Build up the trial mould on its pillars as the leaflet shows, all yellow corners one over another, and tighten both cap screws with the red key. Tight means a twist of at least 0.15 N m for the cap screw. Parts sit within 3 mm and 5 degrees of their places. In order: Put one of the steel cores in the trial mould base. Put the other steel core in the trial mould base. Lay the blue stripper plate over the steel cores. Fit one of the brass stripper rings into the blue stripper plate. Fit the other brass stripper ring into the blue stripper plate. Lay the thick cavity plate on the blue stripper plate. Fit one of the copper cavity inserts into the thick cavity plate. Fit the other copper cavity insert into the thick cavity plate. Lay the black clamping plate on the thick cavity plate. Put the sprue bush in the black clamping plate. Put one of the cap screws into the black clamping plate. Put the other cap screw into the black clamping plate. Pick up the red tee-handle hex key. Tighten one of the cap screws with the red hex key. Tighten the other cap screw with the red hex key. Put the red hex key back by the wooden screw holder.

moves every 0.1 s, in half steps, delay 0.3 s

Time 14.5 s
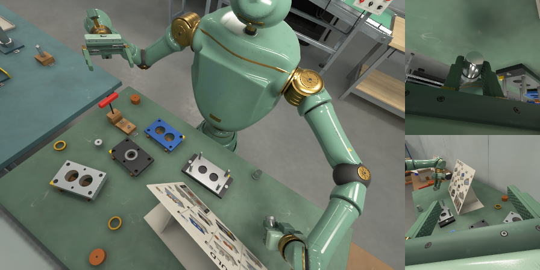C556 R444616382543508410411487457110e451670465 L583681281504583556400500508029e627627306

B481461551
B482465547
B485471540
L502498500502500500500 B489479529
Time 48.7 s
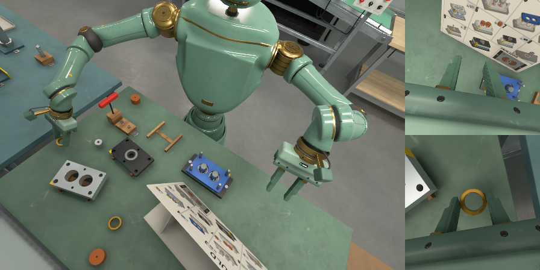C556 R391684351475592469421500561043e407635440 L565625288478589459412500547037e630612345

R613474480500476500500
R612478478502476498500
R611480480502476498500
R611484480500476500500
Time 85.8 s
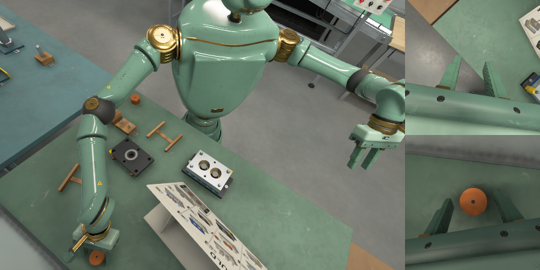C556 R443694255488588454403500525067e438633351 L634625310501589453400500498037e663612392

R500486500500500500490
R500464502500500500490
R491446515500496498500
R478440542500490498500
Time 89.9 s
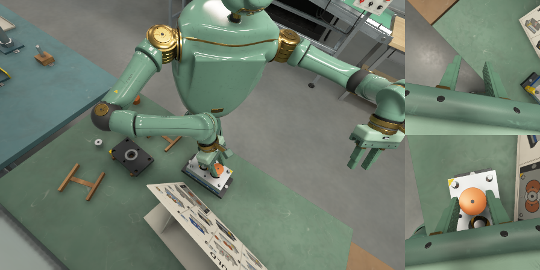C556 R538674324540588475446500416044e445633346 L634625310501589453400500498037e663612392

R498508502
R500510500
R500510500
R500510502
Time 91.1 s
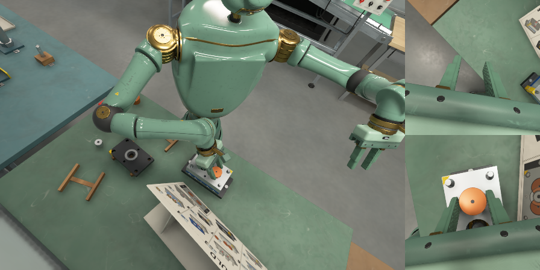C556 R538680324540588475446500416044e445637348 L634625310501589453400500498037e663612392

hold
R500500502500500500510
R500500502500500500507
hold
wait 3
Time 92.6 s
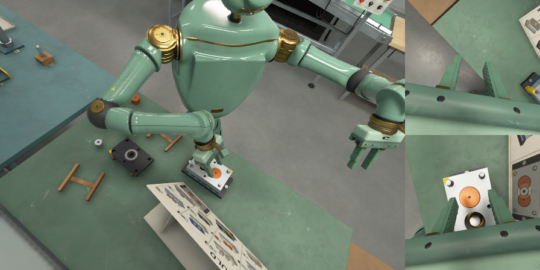C556 R533669323538588472440500420051e442632347 L634625310501589453400500498037e663612392

R426424483500528502500
R424424483500530500500
R424422483500530500500
R424422483500530502500
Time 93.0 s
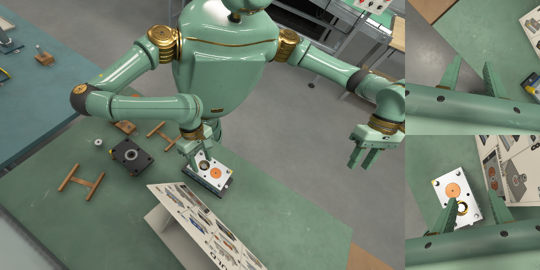C556 R518653319532588465426500433051e433622351 L634625310501589453400500498037e663612392

R426424483500528502500
R430428484500526502500
R441440487500524502500
R455454490500518500500
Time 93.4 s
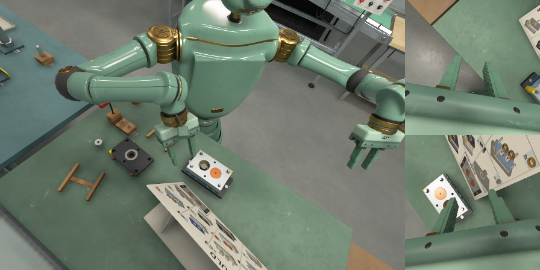C556 R502637316524588459413500450051e425613357 L634625310501588453400500498037e663612392

R471472493500512500500
hold
R498496500
hold
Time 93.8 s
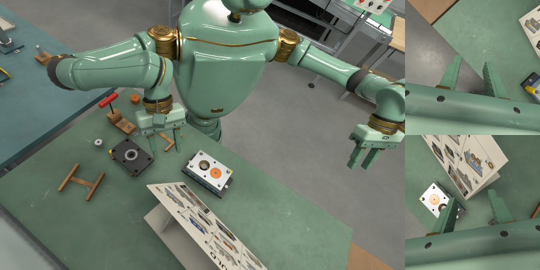C556 R491626314518588456407501463051e421608362 L634625310501588453400500498037e663612392

hold
B499499497
B497496489
B494493478
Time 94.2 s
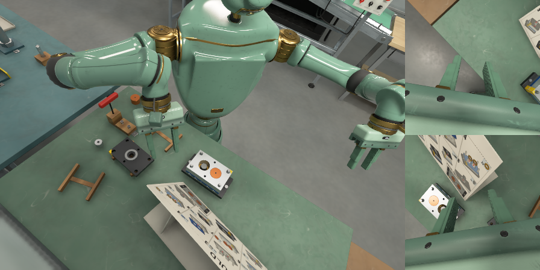C556 R490625313517588456406500465051e421607362 L634625310501589453400500498037e663612392

B491489467
B488485455
R496500502 B485482445
B483480437
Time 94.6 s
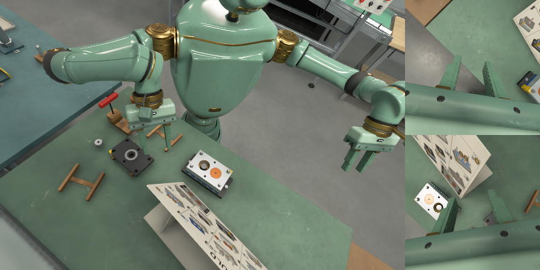C556 R483625317515588456405500469051e417607367 L626625307499589454400500503037e660612389

B481477430
B479476425
B477474420
B477474419
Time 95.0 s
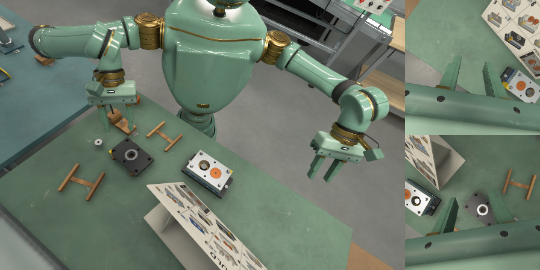C556 R458625330508588454401500483051e398607391 L598625300492589454401500517037e642612375

B477474419
B478475422
B479476425
B481478431
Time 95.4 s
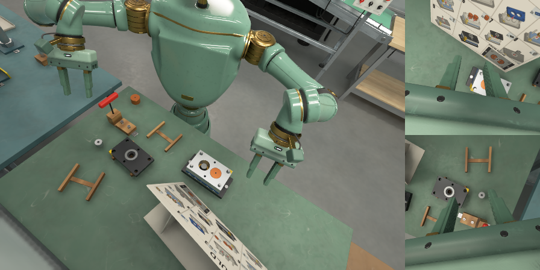C556 R423625358498588453400500506051e379607431 L553625297482589457408500539037e612612360

B483480439
B486482447
B489486457
B491490469
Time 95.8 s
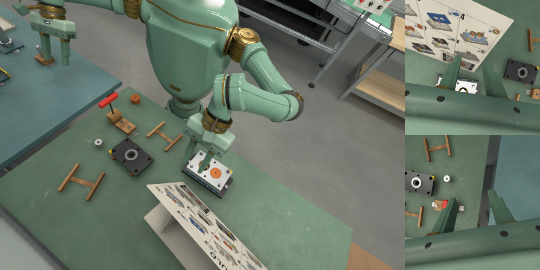C556 R396625392488588455404501527051e369607473 L510625305473589462418500558037e582612353

B494493481
B498497492
hold
hold
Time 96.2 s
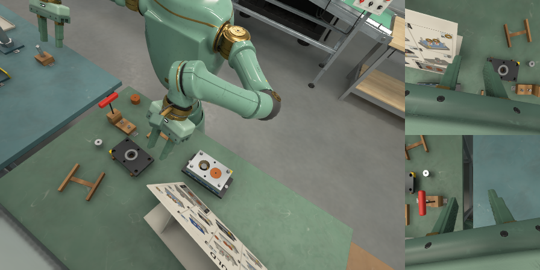C556 R384625415482588457408501539051e368607498 L485625313469589466427500568037e563612352

hold
hold
hold
hold
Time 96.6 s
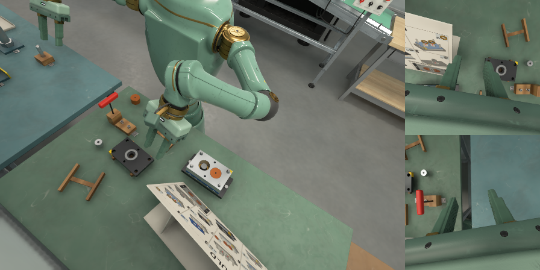C556 R383625417481588457409500541051e368607501 L483625314468589466428500569037e561612352

hold
hold
L498500504500500500504
L494508521500506500500
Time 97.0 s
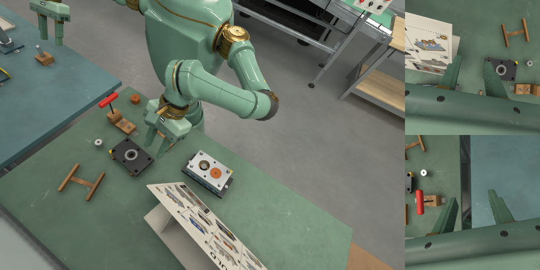C556 R383625417481588457409500541051e368607501 L483625314468589466428500569037e561612352

L486520541502512498509
L478532566502520496500
L470540585504526496508
L466544595504528496500
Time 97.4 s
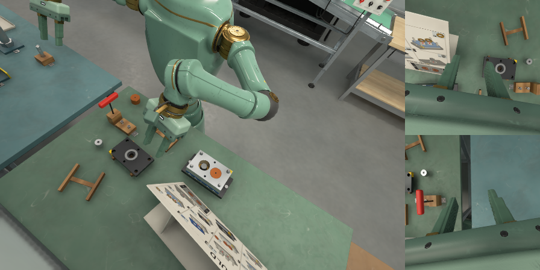C556 R383625417481588457409500541051e368607501 L482626317467589467429500571050e561612352

L467546597504528496505
L467548599506528495500
L465548602506530495500
L467546599503530494500
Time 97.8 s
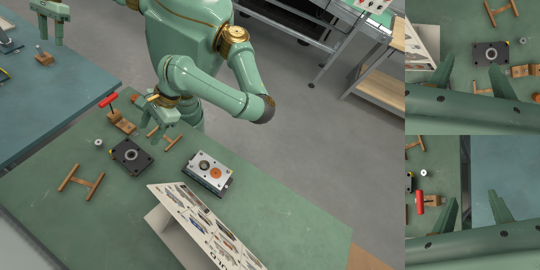C556 R383625417481588457409500541051e368607501 L476634332465590474441501581058e561616352

L467548597503530494503
L467546597504530496500
L467546597504528496500e448534503
L467546599501528494500
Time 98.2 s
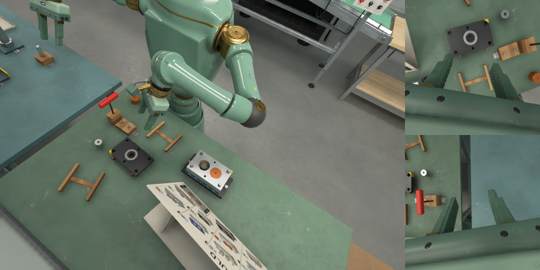C556 R383625417481588457409500541051e368607501 L468645355465592484462501592066e555621351

L469548599501528494500
L467546597502530496500
L468546595502530496500
L469546597501528494500
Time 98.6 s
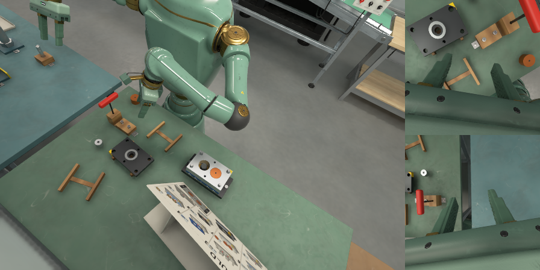C556 R383625417481588457409500541051e368607501 L461655375466594493482501598066e544627352

L469544597501528494500
L469546597502530496500e428514525
L468546595502530496500e428512529
L470544593500528496500e429514535
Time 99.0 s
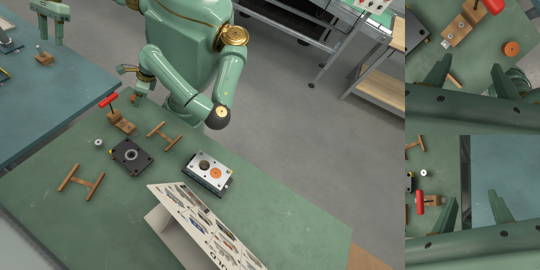C556 R383625417481588457409500541051e368607501 L455664393469595499500501600066e530632355

L474544585500524496500e433504534
L483542558502516498500e458504524
L492536527502508498500e483514514
L499522508e499514506
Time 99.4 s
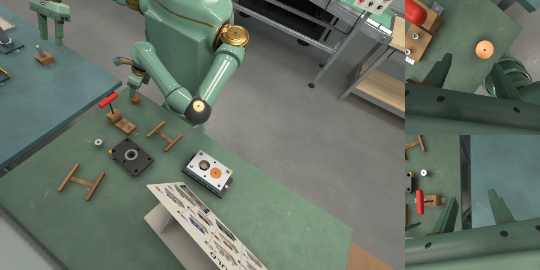C556 R383625417481588457409500541051e368607501 L448674413473596505521501598066e514635361

hold
L500500500500500502500
hold
L500502500
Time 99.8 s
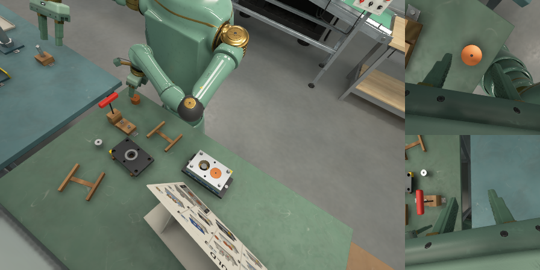C556 R383625417481588457409500541051e368607501 L446682421476597507529500596066e508637364

L496518500
L492538501e498510504
L490548503e496508504
L490548503
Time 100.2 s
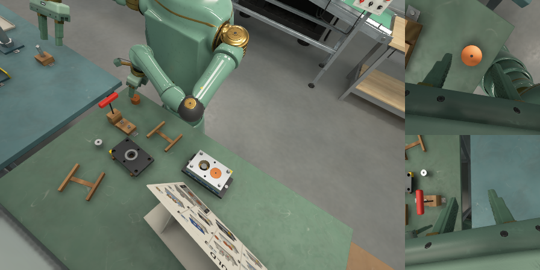C556 R383625417481588457409500541051e368607501 L446682421475597508529500596066e509638364

L494538503
L498526502
L500512500
L500504500
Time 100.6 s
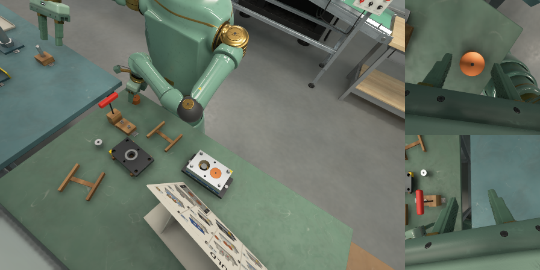C556 R383625417481588457409500541051e368607501 L444691422475597507529500596066e508640366

hold
hold
hold
hold
L500498502500500500460
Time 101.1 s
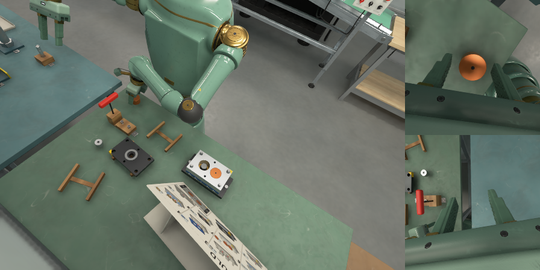C556 R383625417481588457409500541051e368607501 L443695422475597508529500596066e509642366

L500498502500500500460
L500500500500500500460
L500500500500500500490
L500488500500500500490
L502466500500500500490
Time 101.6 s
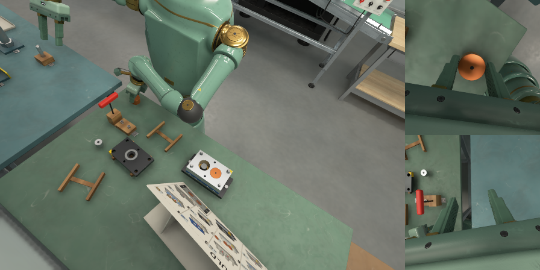C556 R383625417481588457409500541051e368607501 L443695422475597508529500596044e508642366

L511450489500494500500
L531444465500484500500
L551452443500476500500
L566468428500468500500
L571480421500464498500
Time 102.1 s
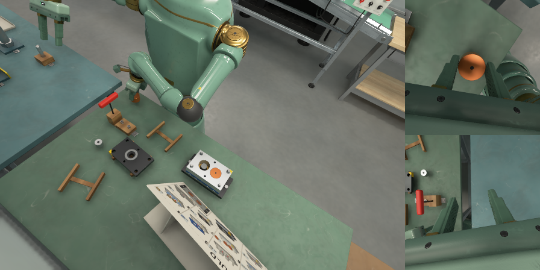C556 R383625417481588457409500541051e368607501 L444689421475597507527500596044e508639365

L573482419500462498500
L575482417500460498500
L575484417498462500500
L575484419498462500500
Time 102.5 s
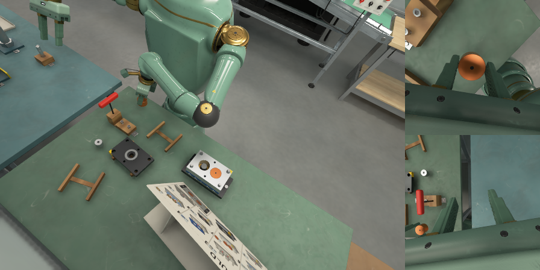C556 R383625417481588457409500541051e368607501 L455682409473596503510500600044e524634357

L575484419500462498500
L577482417500460498500
L575482419500462498500
L577484419500462498500
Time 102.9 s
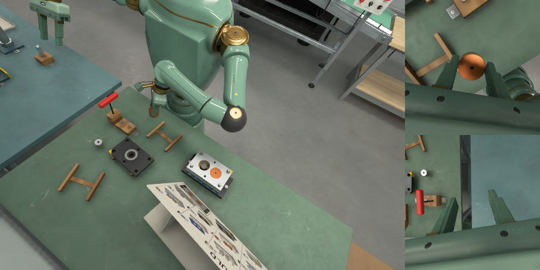C556 R383625417481588457409500541051e368607501 L470679392474596495482500598044e546631352

L577484417498462500500
L577482417498460500500
L577482417500460498500
L575482419500462498500
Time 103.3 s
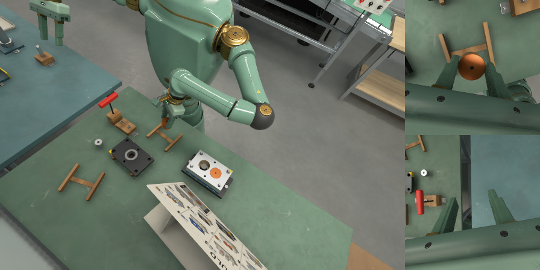C556 R383625417481588457409500541051e368607501 L487675373477597488453500588044e568627355

L575482419498462500500
L575482419498462500500
L577482419500462498500
L571488423500464498500
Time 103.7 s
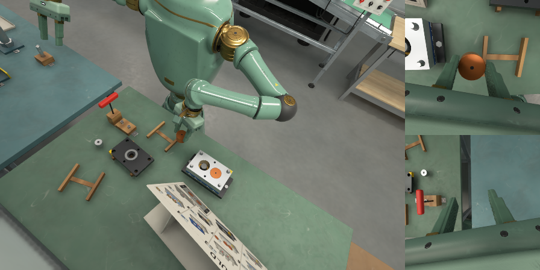C556 R383625417481588457409500541051e368607501 L502672357481597483432500574044e586622362

L568500428500466500500
L551516445498474500500
L528530473498486500500
L508530495
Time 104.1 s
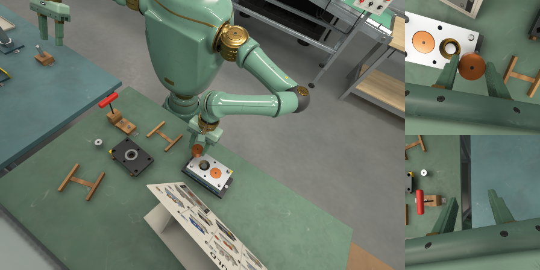C556 R383625417481588457409500541051e368607501 L519668338487597478413500550044e596618369

hold
L498502502
hold
hold
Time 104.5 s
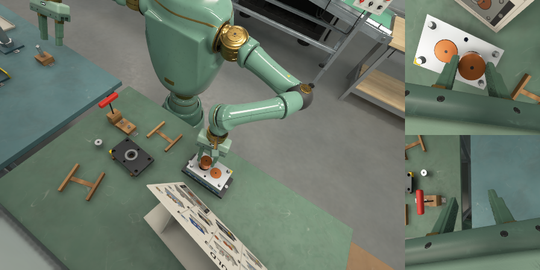C556 R383625417481588457409500541051e368607501 L526673331490597476408500539044e599618371

L498500502
L498504502502500500500
L498506502
L500508502
L500508502
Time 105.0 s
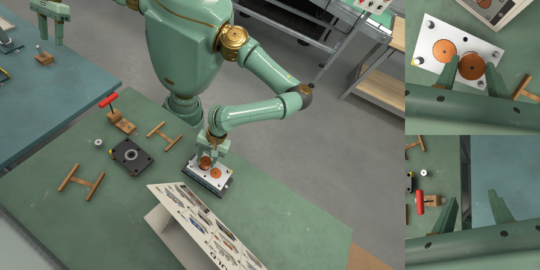C556 R383625417481588457409500541051e368607501 L526674331490596476408500539044e599618371

L502508502
L502508500
L500508500
L500508502
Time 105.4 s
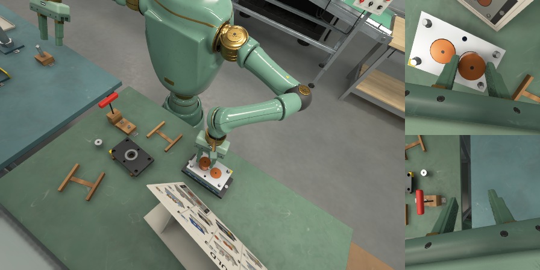C556 R383625417481588457409500541051e368607501 L526677331490597477408500539044e598619371

L500508502
L500508502
L500508500
L500508500
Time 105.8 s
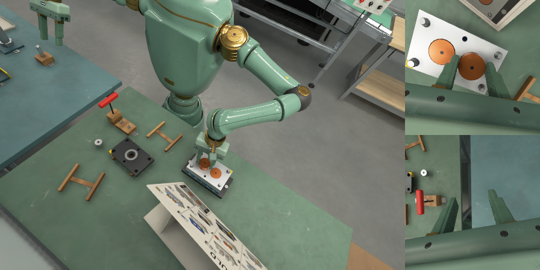C556 R383625417481588457409500541051e368607501 L526679331490597477408500539044e598619371

L500508502
L500506502
hold
hold
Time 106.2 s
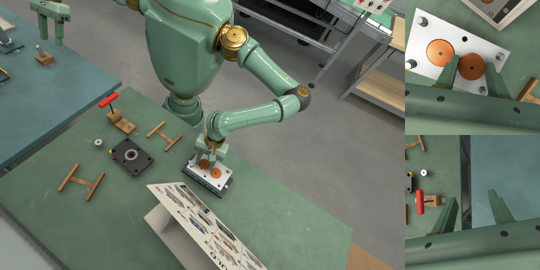C556 R383625417481588457409500541051e368607501 L526681331490597477408500539044e598620371

L500498500500500500510
L500498500500500500507
hold
hold
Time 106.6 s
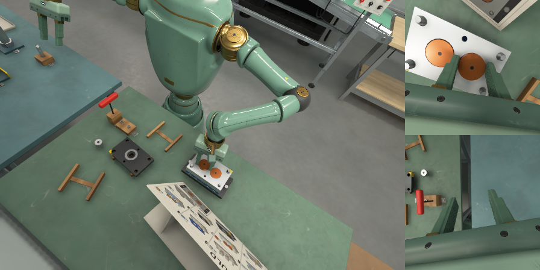C556 R383625417481588457409500541051e368607501 L526682331490597477408500539044e598620371

L500496502
L500478502
L496462502500504500520
L472464505502520498500
